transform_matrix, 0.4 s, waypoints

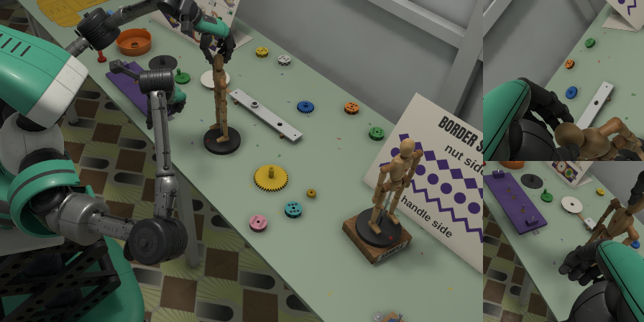R 398 -115 293, -25 14 -96, 71 70 -8, 60, tips 15 9 125, 21 84 126, 4 84 125, -13 85 121, -28 87 109. L 620 -12 326, 3 1 -100, -98 21 -3, 21, tips 15 -29 124, 22 -65 126, 3 -64 125, -13 -57 122, -28 -59 109. Base. Camera 169 -1027 1126, 31 60 -74, 89 -46 0
right matrix: -0.660 0.709 -0.249 0.398 0.700 0.701 0.137 -0.115 0.272 -0.084 -0.959 0.293; gripper: 0.060; thumb: 0.015 0.009 0.125; index: 0.021 0.084 0.126; middle: 0.004 0.084 0.125; ring: -0.013 0.085 0.121; little: -0.028 0.087 0.109
left matrix: -0.211 -0.977 0.029 0.620 -0.977 0.212 0.011 -0.012 -0.017 -0.026 -1.000 0.326; gripper: 0.021; thumb: 0.015 -0.029 0.124; index: 0.022 -0.065 0.126; middle: 0.003 -0.064 0.125; ring: -0.013 -0.057 0.122; little: -0.028 -0.059 0.109
base: 0.000 0.000 0.000

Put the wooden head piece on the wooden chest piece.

right matrix: -0.660 0.709 -0.250 0.400 0.700 0.701 0.138 -0.116 0.273 -0.084 -0.958 0.293; thumb: 0.015 0.010 0.125; index: 0.021 0.085 0.126; middle: 0.004 0.084 0.126; ring: -0.013 0.085 0.122; little: -0.028 0.087 0.110
left matrix: -0.212 -0.977 0.016 0.621 -0.977 0.212 0.017 -0.012 -0.020 -0.012 -1.000 0.331; gripper: 0.006; thumb: 0.020 -0.063 0.110; index: 0.020 -0.043 0.118; middle: 0.005 -0.051 0.120
